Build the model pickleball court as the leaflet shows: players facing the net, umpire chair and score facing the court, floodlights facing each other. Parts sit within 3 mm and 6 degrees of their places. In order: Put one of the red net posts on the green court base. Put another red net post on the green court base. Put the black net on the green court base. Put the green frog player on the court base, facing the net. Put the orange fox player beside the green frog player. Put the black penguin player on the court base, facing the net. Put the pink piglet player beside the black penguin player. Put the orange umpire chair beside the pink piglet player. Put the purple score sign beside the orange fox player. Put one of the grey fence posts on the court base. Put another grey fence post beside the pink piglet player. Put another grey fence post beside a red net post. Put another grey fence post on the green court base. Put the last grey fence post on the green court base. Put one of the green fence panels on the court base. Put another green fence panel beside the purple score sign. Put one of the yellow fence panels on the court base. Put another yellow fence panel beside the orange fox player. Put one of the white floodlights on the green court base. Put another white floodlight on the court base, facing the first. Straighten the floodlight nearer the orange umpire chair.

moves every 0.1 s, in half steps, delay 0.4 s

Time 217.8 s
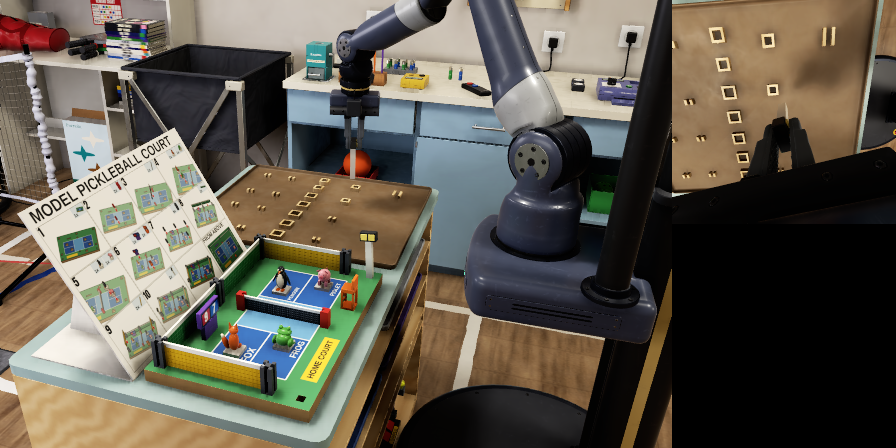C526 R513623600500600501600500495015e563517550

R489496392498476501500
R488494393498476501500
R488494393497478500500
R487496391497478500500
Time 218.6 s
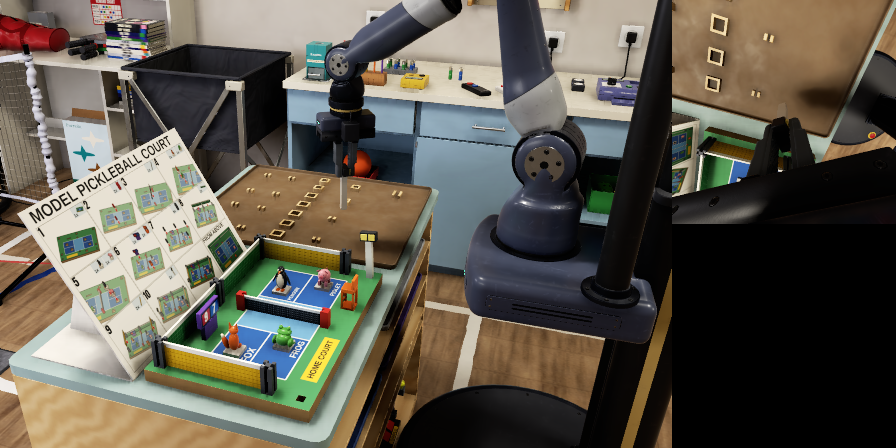C526 R507621552500600500596500529015e568508527

R486496394497478500500
R486496394498478501500
R487496391498476501500
R487496391497476500500
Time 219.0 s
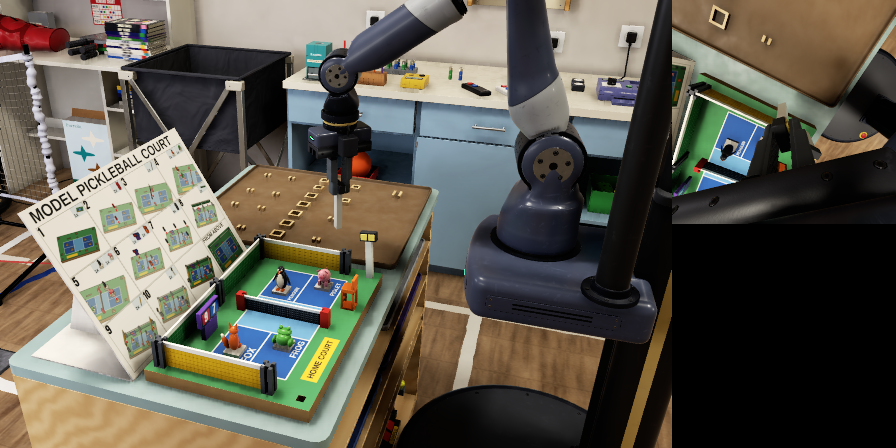C526 R505621529500600501589499546015e569507519

R485496393497478500500
R485496393500478500500
R486496394500478500500
R487494391497476500500
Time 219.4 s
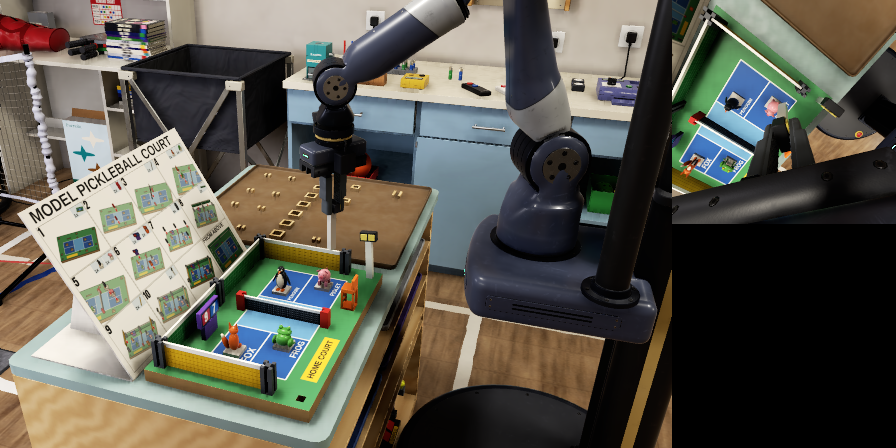C526 R502620505500600501580500560015e567507512

R487494391497476500500
R487496391498476501500
R487496391498478501500
R488498396497478500500
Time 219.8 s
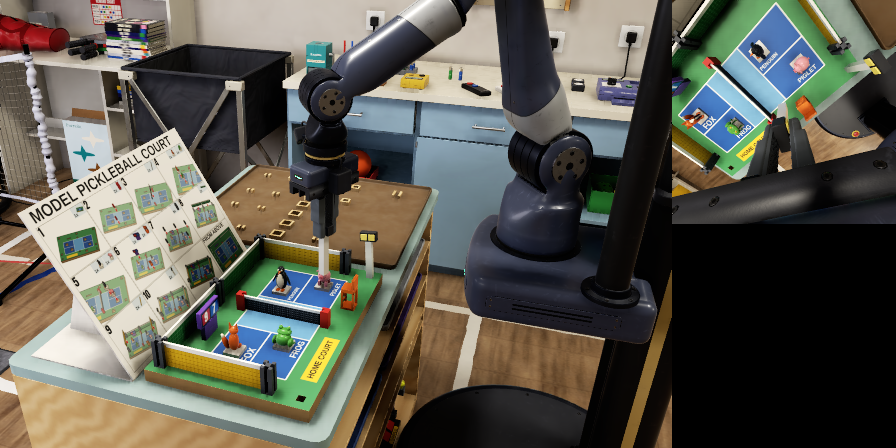C526 R499619482500600501568499573015e563510503

R486502394497478500500
R486512397500478500500
R488526400500476500500
R490546419498478501500
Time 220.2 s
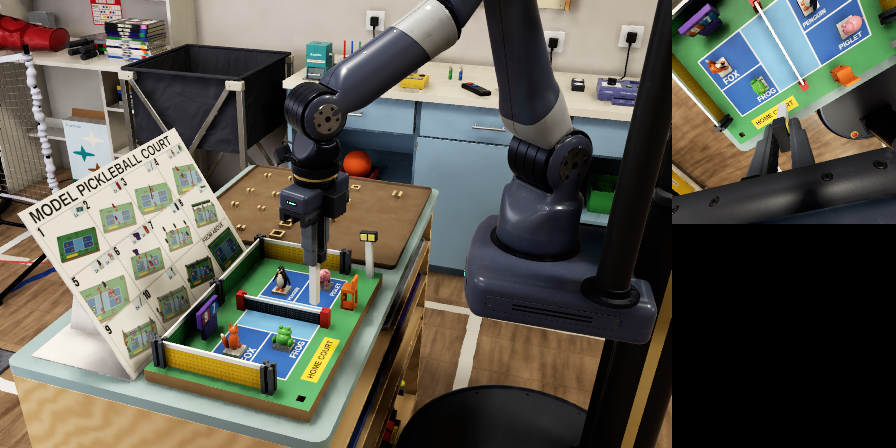C526 R496618458500600501554499584015e559514493

R494560444498484501500
R496560472498490501500
R498550491
R501526502
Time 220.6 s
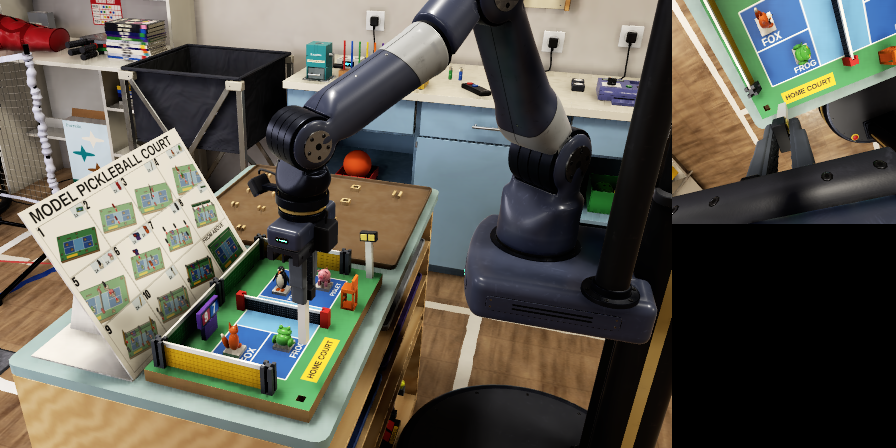C526 R493621435501600501539499592015e552522480

R502508503
hold
hold
hold
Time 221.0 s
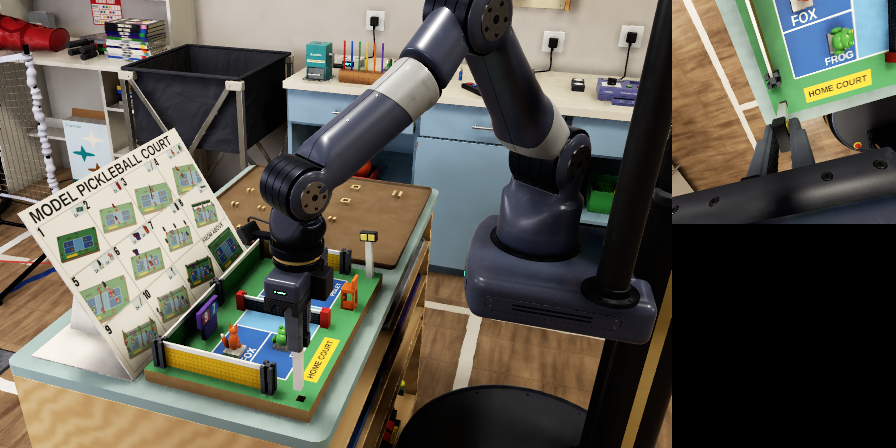C526 R492634427500600500531500595015e547529473

hold
hold
R500498503
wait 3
R506500501
R506502501499500498500
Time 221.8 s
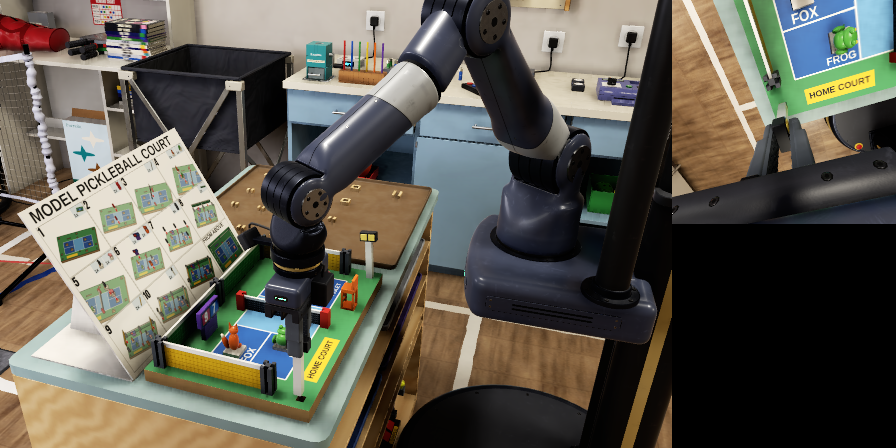C526 R492635427500600500531500595015e547530473

R506504501
R501506502
R501508502
R501508502
R501510502
